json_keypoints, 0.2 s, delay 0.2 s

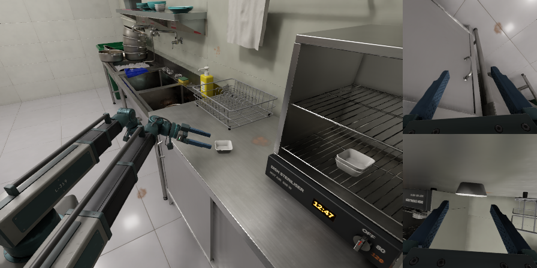R 690 295 907, 82 -46 -35, 49 87 0, 80. L 483 645 773, 29 31 -91, -74 68 0, 80. Camera 292 -373 1431, 41 74 -53, 87 -49 -3
{"right": {"points": [591.7, 350.3, 948.3, 665.3, 251.6, 906.7, 714.3, 338.7, 906.6]}, "left": {"points": [448.1, 607.7, 882.2, 445.8, 678.8, 773.4, 519.4, 611.1, 773.6]}}

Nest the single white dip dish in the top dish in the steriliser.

{"right": {"points": [625.0, 335.8, 940.5, 694.9, 238.0, 891.1, 744.4, 324.8, 890.4]}, "left": {"points": [448.3, 607.3, 882.2, 445.9, 678.4, 773.4, 519.5, 610.7, 773.5]}}
